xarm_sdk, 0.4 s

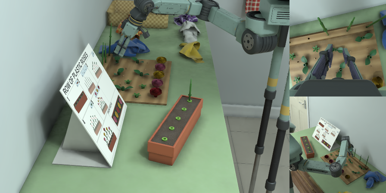R 814 -115 132, 40 -9 -91, -23 -97 0, 30. Base. Camera 603 1711 806, 5 -89 -44, -100 -7 3
arm.set_servo_cartesian([814.3, -115.0, 131.6, -179.7, -24.5, -13.5])
arm.set_gripper_position(212)
base.move(0.0, 0.0, 0.0)

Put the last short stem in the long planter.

arm.set_servo_cartesian([854.0, -166.0, 127.0, -179.8, -25.0, -14.0])
base.move(-0.1, 0.0, 0.0)
